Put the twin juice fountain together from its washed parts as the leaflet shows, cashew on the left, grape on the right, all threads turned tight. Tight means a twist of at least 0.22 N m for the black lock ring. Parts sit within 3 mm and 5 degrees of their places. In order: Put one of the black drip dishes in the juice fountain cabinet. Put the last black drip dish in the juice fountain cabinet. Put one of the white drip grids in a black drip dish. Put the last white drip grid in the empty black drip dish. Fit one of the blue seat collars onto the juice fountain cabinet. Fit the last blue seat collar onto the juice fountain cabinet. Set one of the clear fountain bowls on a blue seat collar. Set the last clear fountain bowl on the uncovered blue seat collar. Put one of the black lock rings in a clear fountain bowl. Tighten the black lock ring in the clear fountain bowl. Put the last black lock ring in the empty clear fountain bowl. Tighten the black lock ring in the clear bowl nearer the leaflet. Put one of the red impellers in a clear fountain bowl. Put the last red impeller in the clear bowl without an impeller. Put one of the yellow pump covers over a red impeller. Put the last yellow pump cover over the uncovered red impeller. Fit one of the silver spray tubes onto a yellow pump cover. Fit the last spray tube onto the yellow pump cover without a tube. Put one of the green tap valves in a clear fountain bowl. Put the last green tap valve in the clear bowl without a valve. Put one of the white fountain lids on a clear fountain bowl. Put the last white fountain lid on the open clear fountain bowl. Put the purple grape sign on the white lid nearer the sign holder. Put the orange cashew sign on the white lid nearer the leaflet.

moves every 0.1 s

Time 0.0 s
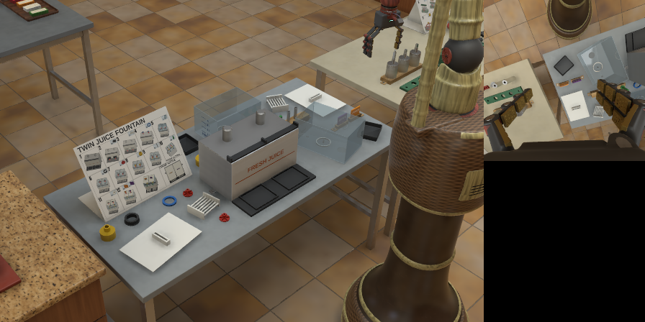C536 R647792839500600499410500456132e667641774

R501498499
R501493499
R501485499500500500496
R502488498500494500500
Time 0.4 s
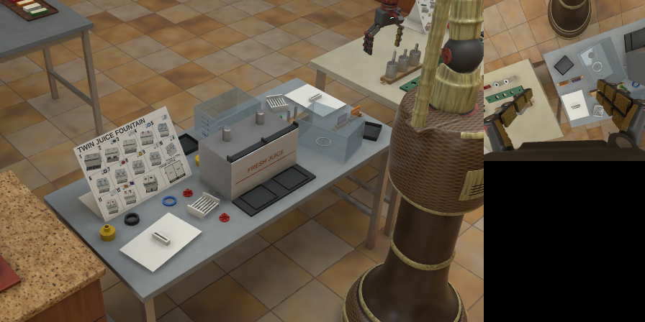C536 R647788839500600500411500455131e667640773

R503499498500484500500
R504516498500478500500
R504530499500476500500
R505539499500475500500
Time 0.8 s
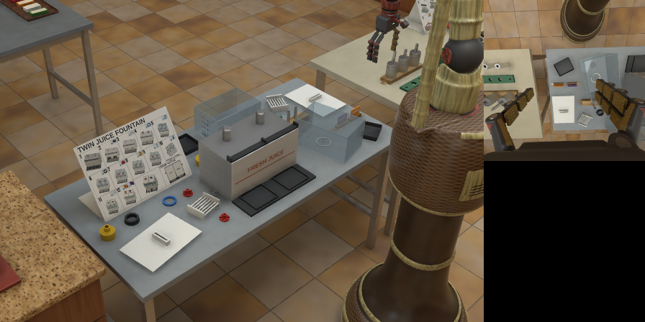C536 R648797838500600499430500428128e666643776

R505540500501475501500
R505536498501478501500
R504530497501482500500
R503522497501486500500
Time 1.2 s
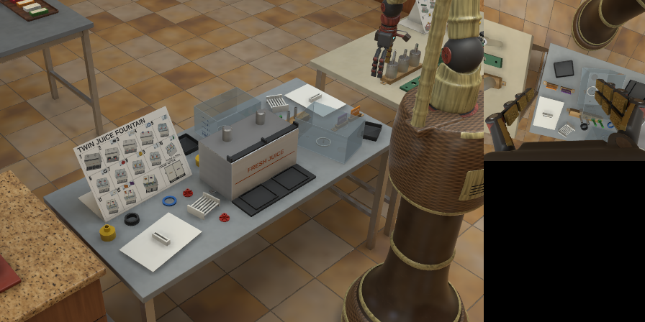C536 R650813838500600499456499410128e665652785

R502515498501491500500
R501508499501495500500
R501502499
hold
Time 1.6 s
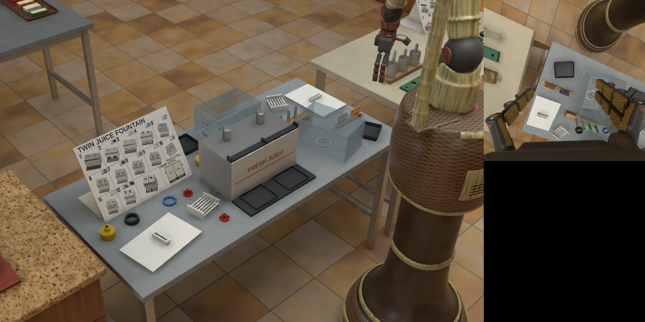C536 R650816838500600500462500408128e664655788

hold
hold
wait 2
R501497499
hold
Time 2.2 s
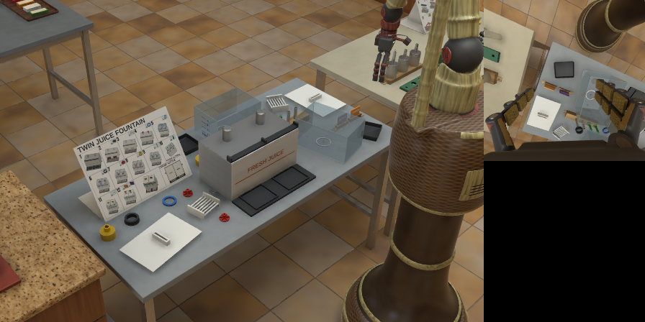C536 R650816838500600500462500408128e664655788

hold
hold
hold
R500500499
R500503499e499507503
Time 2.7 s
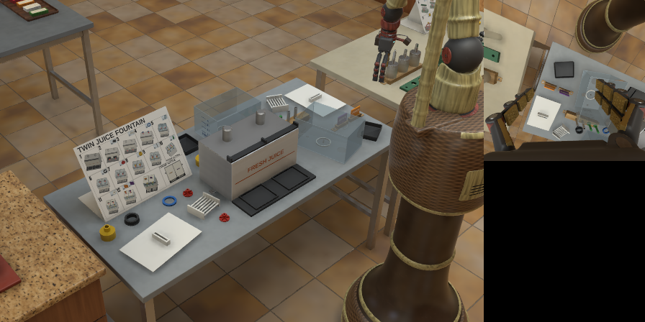C536 R650816838500600500462500408128e664655788

R501508499e499512503
R501513499e500517503
R501516499e499521503
R501520499e499524504
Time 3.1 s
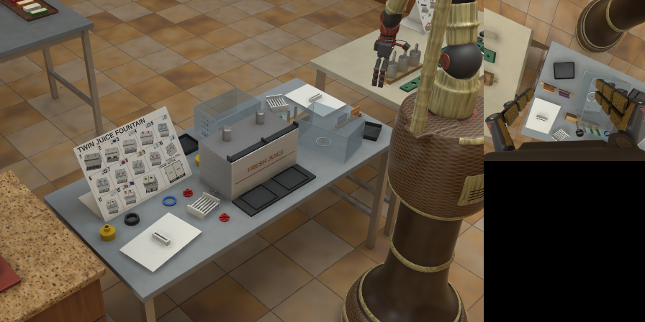C536 R650823838500600500462500408128e664661788

R500523499e499525505
R500522499e499525505
R501520499e499523504
R501517499e500521503
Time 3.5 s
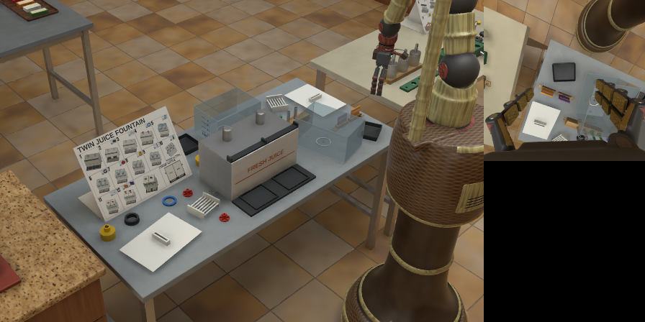C536 R650833838500600500462500408128e664670789

R501517499e499521503
R500517499e499521503
R500515499e499520502
R500515499e500520502
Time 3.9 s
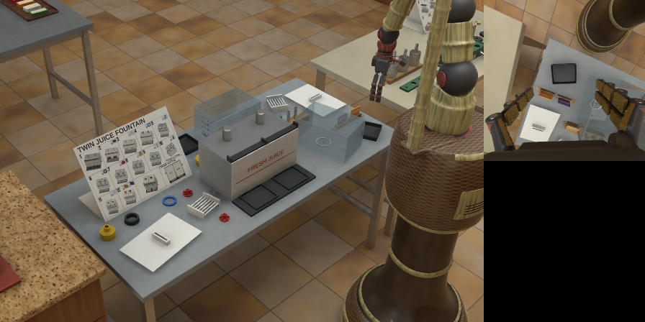C536 R650840838500600500462500408128e664678789

R501516499e500521503
R501518499e499521504
R501516500e499520503
R500516499e499520503
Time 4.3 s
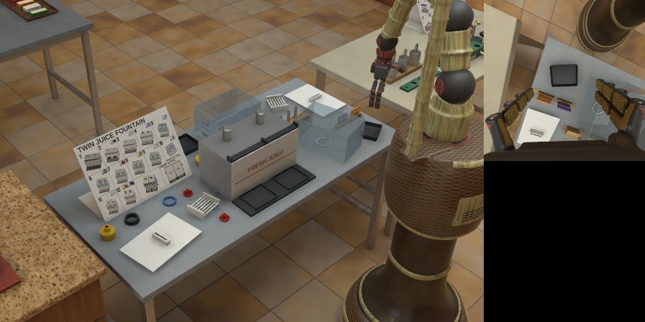C536 R650848838500600500462500408128e664686789

R500515499e499519502
R501514499e500519502
R501514499e500519502
R501516499e499520503
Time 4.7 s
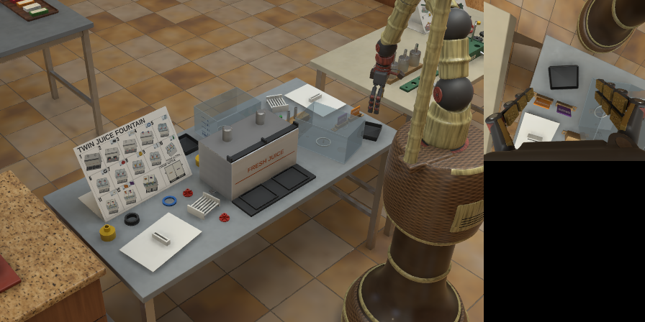C536 R650855837500600500462500408128e664693789

R500515499e499520503
R500515499e499519503
R500514500e499518503
R501514499e499519503
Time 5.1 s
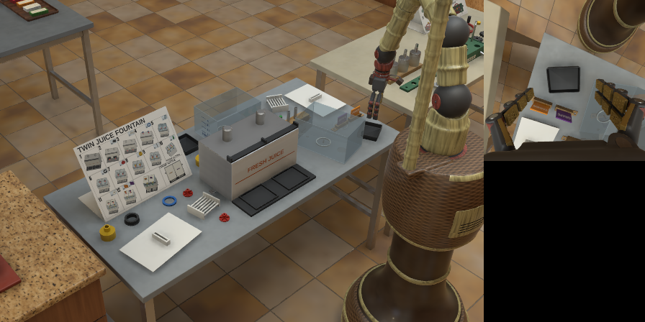C536 R650863838500600500462500408128e664700789

R501514499e500519503
R501515499e499519503
R500514500e499518503
R500513499e499517502
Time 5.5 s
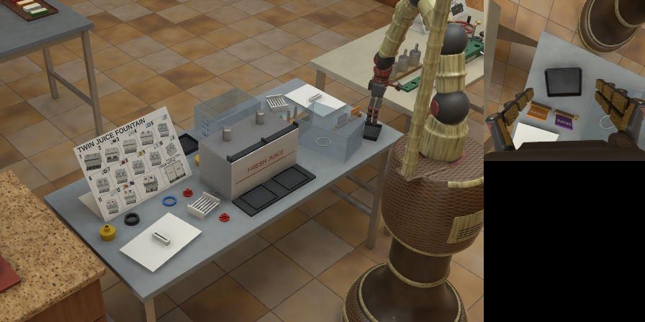C536 R650869838500600500462500408128e664707789

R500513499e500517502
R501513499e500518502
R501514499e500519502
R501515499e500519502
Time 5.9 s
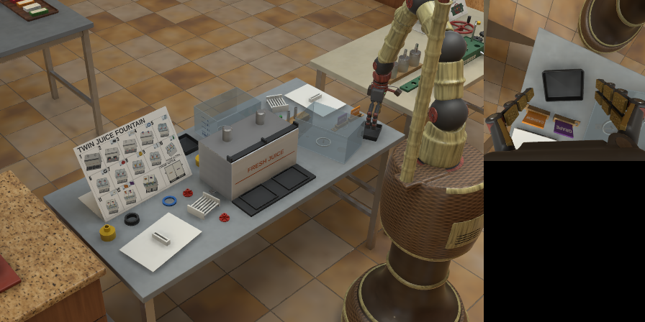C536 R650876837500600500462500408128e664714789

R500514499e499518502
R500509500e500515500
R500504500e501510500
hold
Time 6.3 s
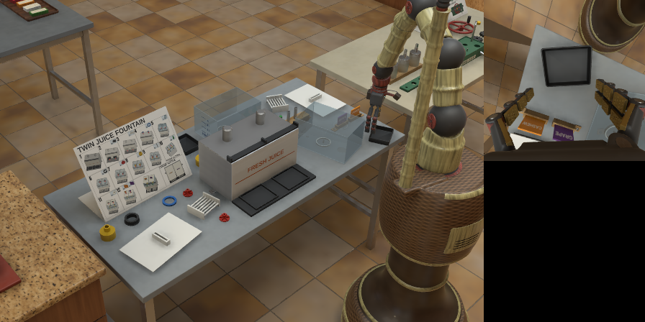C536 R650880838500600500462500408128e664719788

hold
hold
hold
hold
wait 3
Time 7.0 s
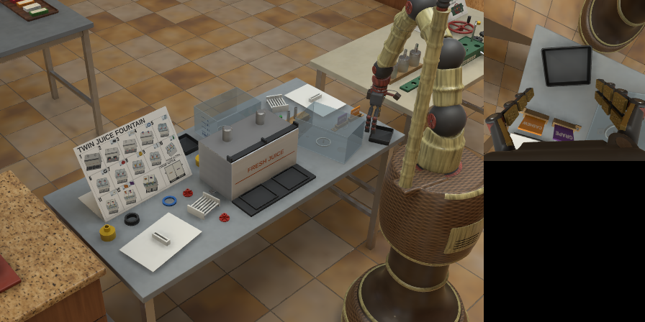C536 R650880838500600500462500408128e664719788

R506500496
R513502492500499500500
R520504487
R523507485500499501500
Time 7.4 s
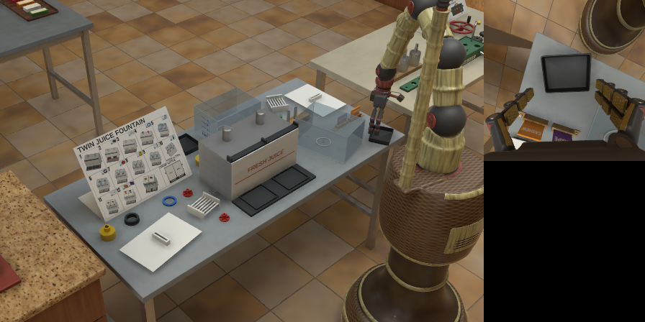C536 R655881835500600500463500407128e667719787

R521510487
R516513491
R508513494
R502511498
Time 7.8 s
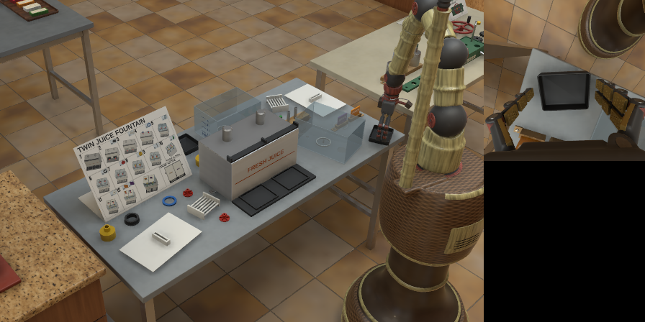C536 R662887831499600500463499407128e670721789

R500505499
hold
hold
R500498499500500500474
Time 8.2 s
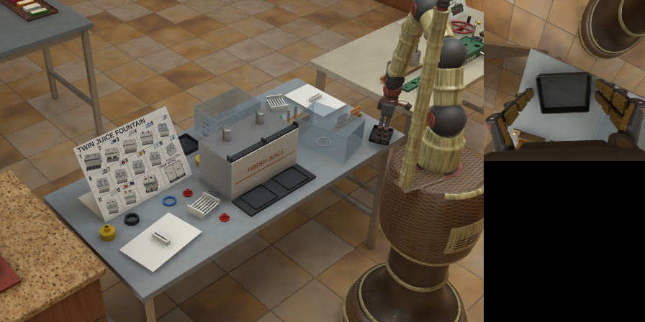C536 R661888830499600500463499407128e670722790

hold
R500499500
hold
hold
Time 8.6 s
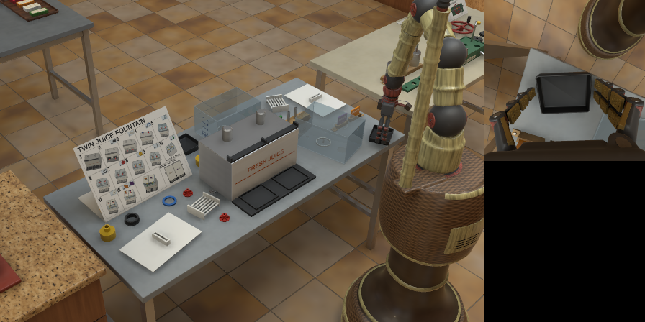C536 R661888831499600500463499407120e670723790

hold
hold
hold
hold
hold
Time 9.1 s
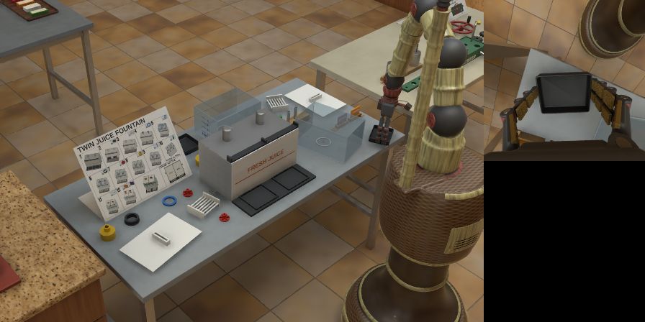C536 R661888831499600500463499407109e670722790

R501488499500500500490
R500475499
R498458498
R495446495
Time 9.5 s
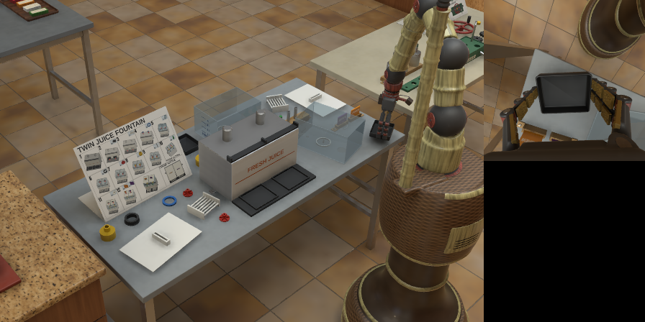C536 R661879830499600500463500407109e671715784

R490439492500501500500
R485438487500502500500
R475444480499503500500
R466452473499504500500
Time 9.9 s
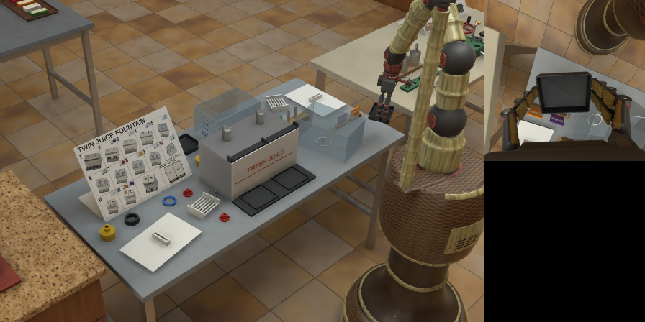C536 R654854825499600501460501408109e671700764

R458463468499505500500
R453472464499505500500
R451479462498506500500
R450483460498506501500
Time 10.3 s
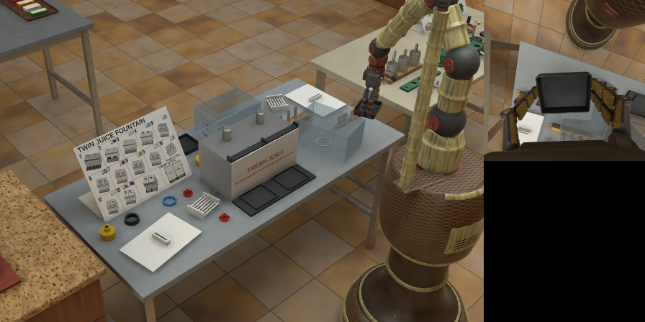C536 R635841811501600501453502412109e667693749

R449485460499506502500
R450486460499506502500
R450486459498506501500
R449486460498506501500
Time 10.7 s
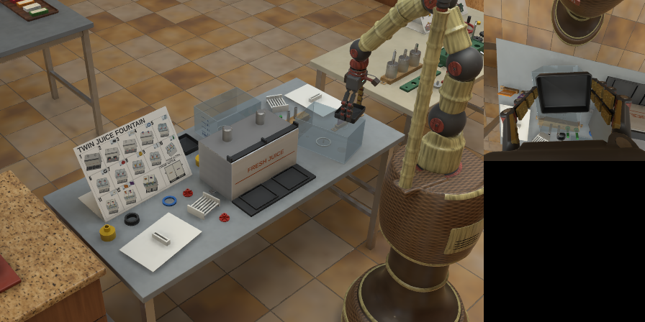C536 R614836794501600501445502416109e663691740

R449487460499506501500
R450487460499506502500
R450486460498506502500
R450486460498506501500
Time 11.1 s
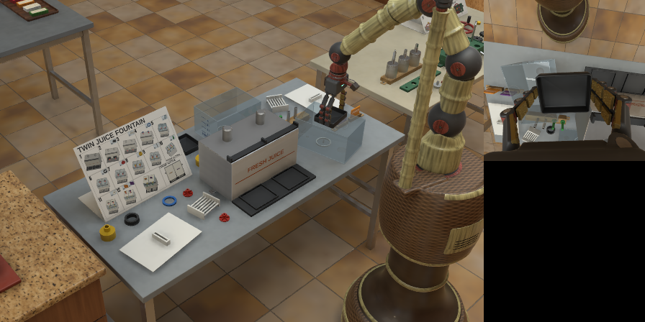C536 R592830777501600501438502422109e657691734

R449486460499506501500
R449487460499506501500
R449489459499507501500
R451496460499506501500
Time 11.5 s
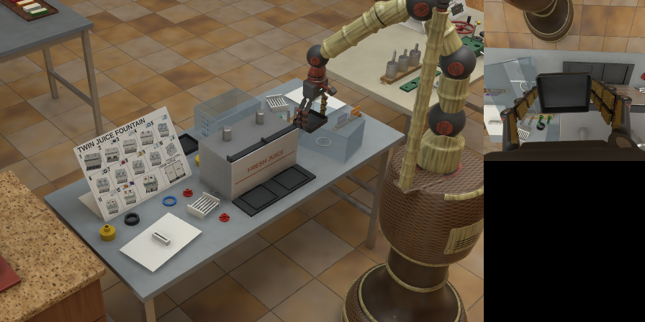C536 R570825761502600501430502428109e648692731

R460515468499505501500
R472536477499504502500
R486553488
R496561496
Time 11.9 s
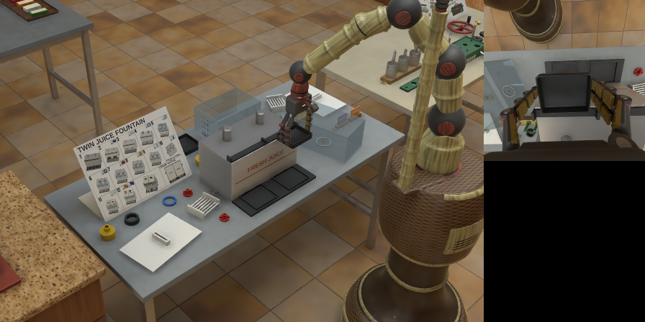C536 R557839751501600501426502432109e633700730

R501564499499500501500
R502563499
R502557499
R502549499
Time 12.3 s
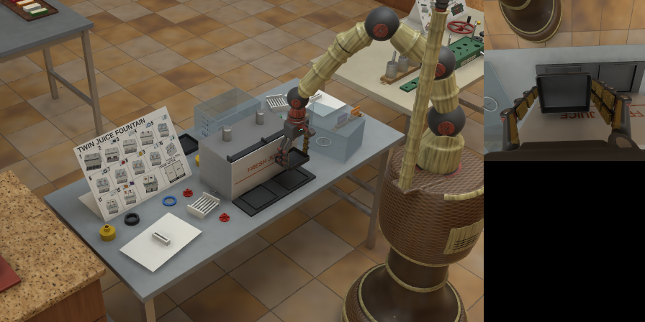C536 R557865750502600500426501432109e618713734

R502535500
R502523500
R501511500
hold
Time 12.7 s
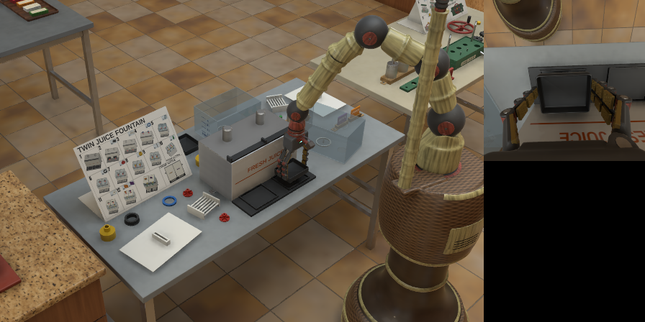C536 R557877751501600500426501432109e612719736

hold
R502498499
hold
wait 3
R502498500
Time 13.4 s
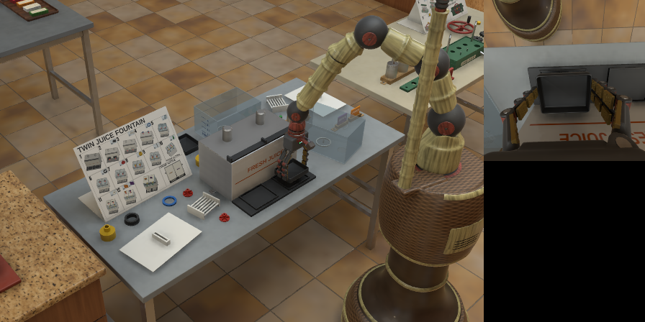C536 R557877750501600500426501432109e612719736

hold
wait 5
R501499500
R501501500499500501500
R501502500
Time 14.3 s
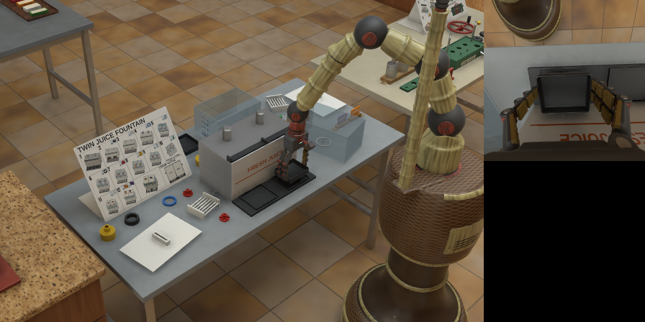C536 R557878751500600500426500432109e612720736

R501503501498500501500
R500503501
R500502501498501501500
R500502500
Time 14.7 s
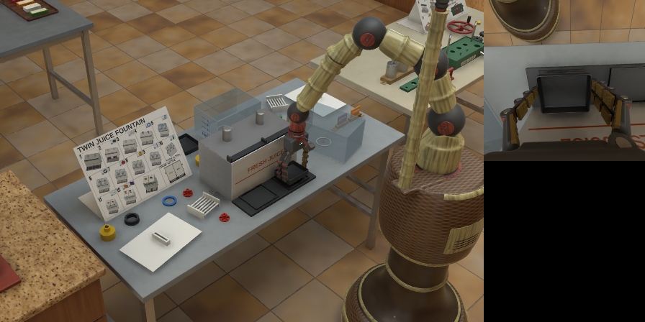C536 R557880751500600497426498433109e611721738

R500502500498500501500
R501502500
R501502501
R501503500
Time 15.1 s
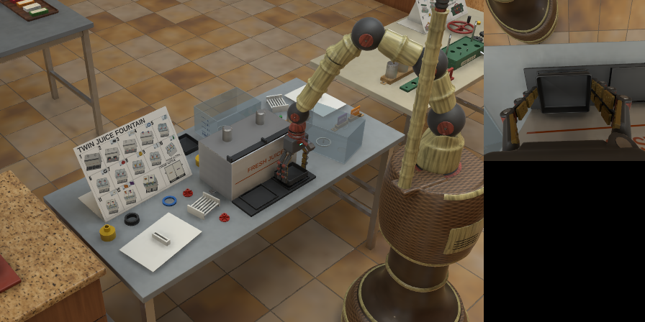C536 R557882751499600495426496433109e610722739

R501503500
hold
R502499502
R502499502501501500500
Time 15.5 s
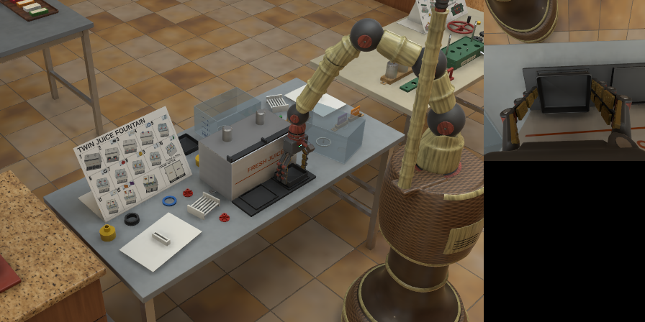C536 R557883752499600495426496433109e610723740

R501501501503501500500
R501501499505500501500
R501501498505500501500
R501501498
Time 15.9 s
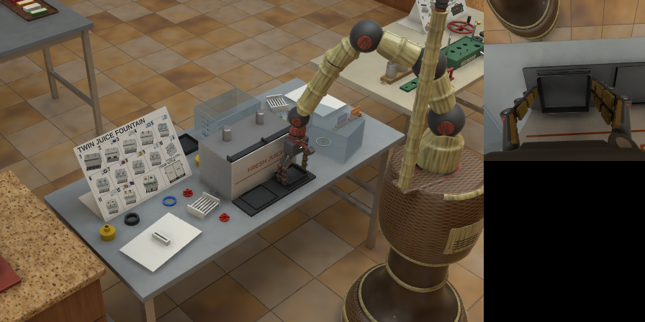C536 R557884752498600501426499433109e609724738

R501503498502500500500
R501503499
hold
R501498500
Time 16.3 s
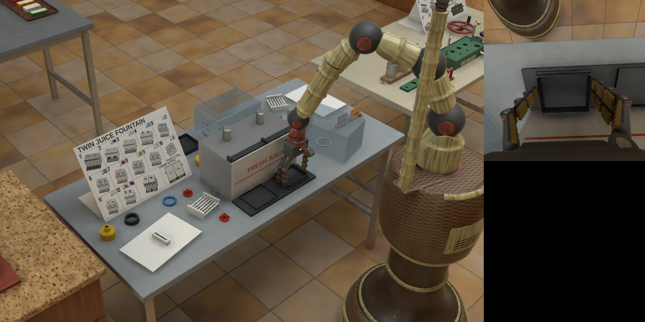C536 R557885751498600502426500433109e608725737

hold
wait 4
R501498500500500500511
hold
hold
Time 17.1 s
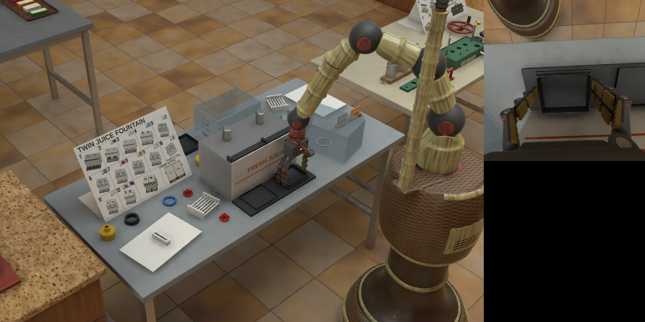C536 R557885752498600502426500433109e608724737

hold
hold
hold
hold
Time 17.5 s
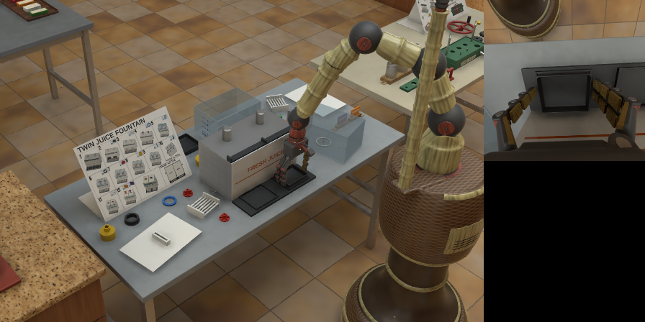C536 R556885752498600502426500433120e608724737

hold
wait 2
R502488500
R502475500500499500500
R500458502
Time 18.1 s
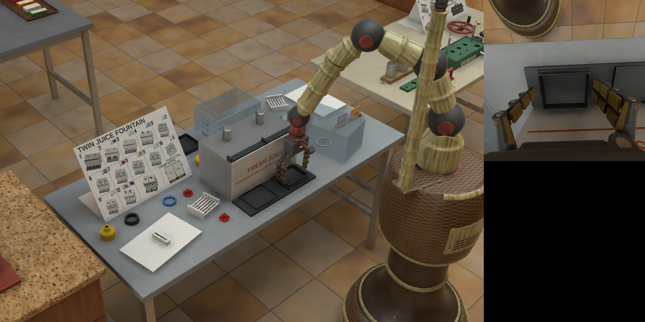C536 R556881752498600502426500433120e611721736

R500446505500498500508
R499438509500497500500
R499437513500496499500
R497439520500493499500
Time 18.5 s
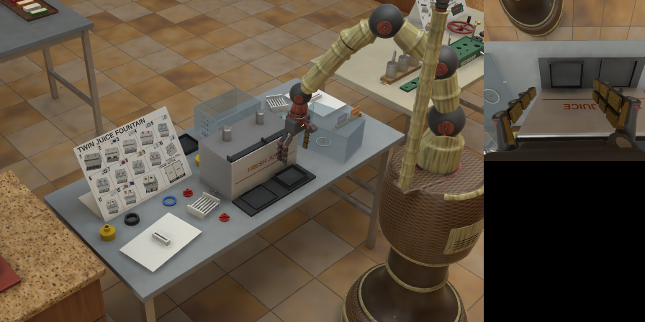C536 R556856755497600502429500430122e624707735

R494442528500491499500
R492449538500488498500
R491459548500484498500
R489471556500481499500
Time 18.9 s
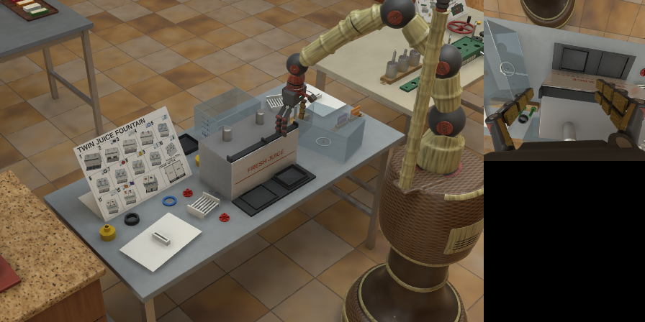C536 R552835771498600502443500418128e631701739

R488480560500480499500
R488488562501480499500
R488494562501480499500
R488501562501479499500
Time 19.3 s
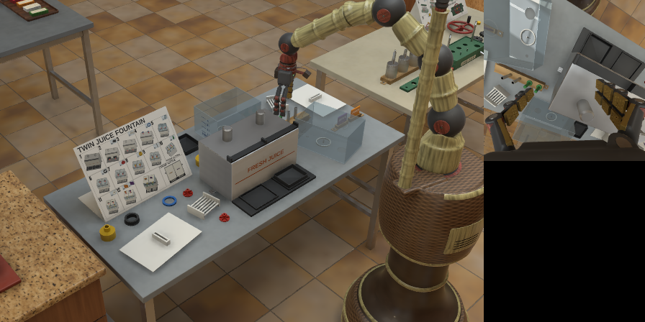C536 R547830797499600500471500404128e626707751

R488507562501479500500
R489513561501480500500
R489516560501480500500
R489520559501480500500
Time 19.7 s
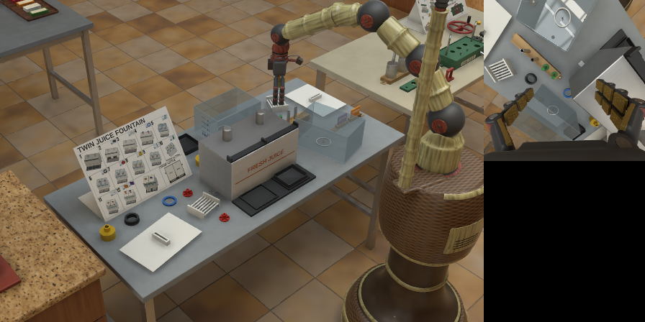C536 R541835824500600499502499400128e618720767

R488522559502481501500
R489524558502481501500
R489523556501481501500
R490521551501483500500
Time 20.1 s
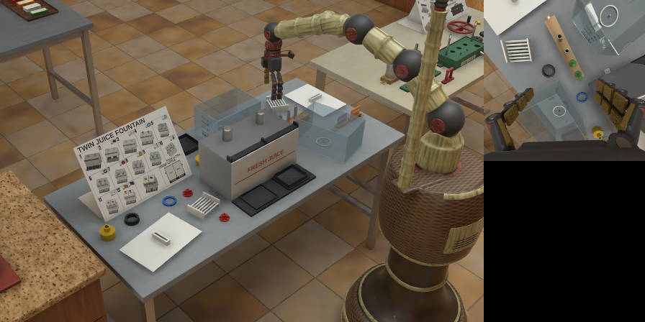C536 R535845849501600499531498405128e610742783

R492518544501486501500
R495513531502489501500
R498508520502493501500
R499502508
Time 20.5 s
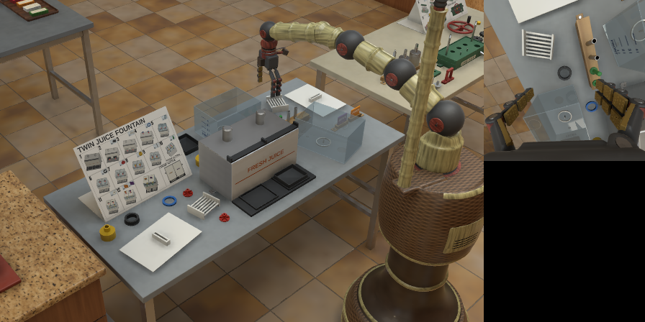C536 R532852864501600499546499411128e607760792

R500500501501499501500
hold
hold
hold
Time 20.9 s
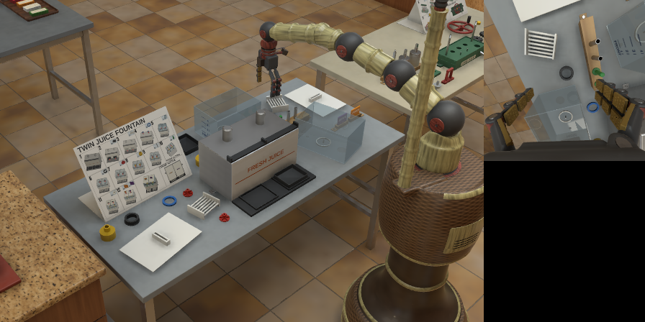C536 R532852864500600500547500412128e607762792

B504506505
B509515514
B515525524
B521534532
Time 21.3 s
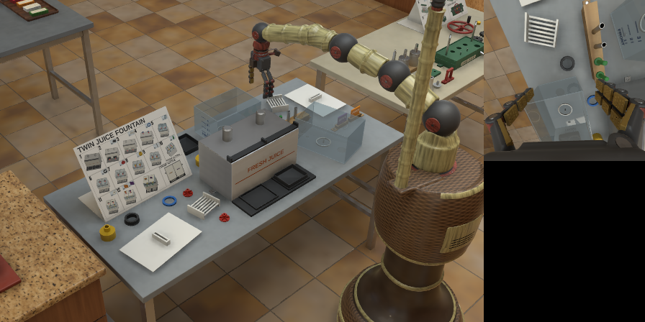C536 R520852859500600499551500414128e596762790

B525542539
B527547543
R503497498 B528548544
B528546543
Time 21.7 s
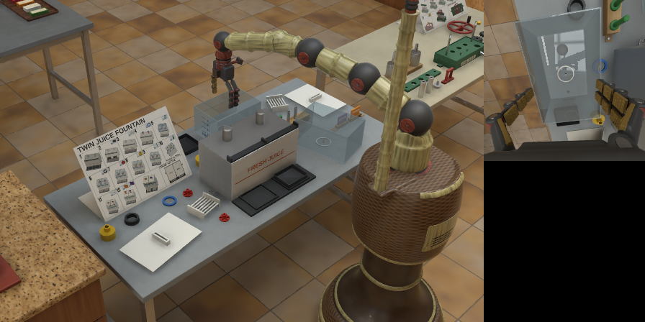C536 R480852838500600500561500420128e565762779

R505496500 B525542540
B521536534
B516527525
B510517515
